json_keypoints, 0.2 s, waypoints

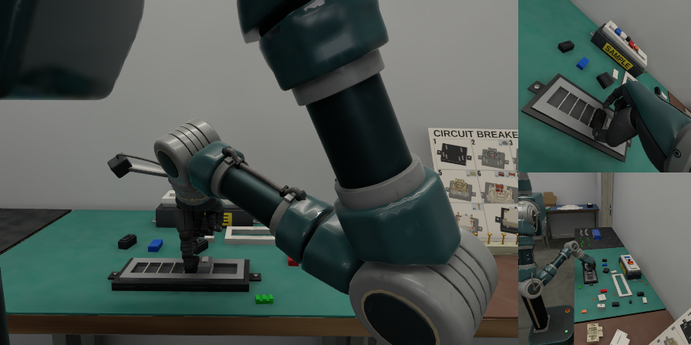R 366 -69 46, 0 1 -100, 100 1 0, 27, tips 15 17 124, 15 74 125, 7 45 63, -10 42 56, -22 41 51. Base. Camera -224 -176 309, 98 -1 -19, -1 -100 2
{"arm": {"points": [365.9, -70.7, 166.5, 342.7, -69.6, 46.4, 390.0, -69.0, 46.5], "thumb": [15.0, 17.4, 124.0], "index": [14.8, 74.3, 124.8], "middle": [6.5, 45.1, 63.0], "ring": [-10.2, 42.3, 56.1], "little": [-21.8, 41.5, 51.4]}, "base": [0.0, 0.0, 0.000]}

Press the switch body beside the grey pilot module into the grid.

{"arm": {"points": [376.2, -70.7, 177.3, 351.8, -69.6, 57.2, 401.3, -69.0, 57.4], "thumb": [15.1, 15.1, 124.0], "index": [14.8, 77.3, 124.8], "middle": [6.5, 44.1, 70.0], "ring": [-10.2, 39.3, 59.1], "little": [-21.8, 40.5, 55.4]}, "base": [-0.1, 0.0, 0.000]}
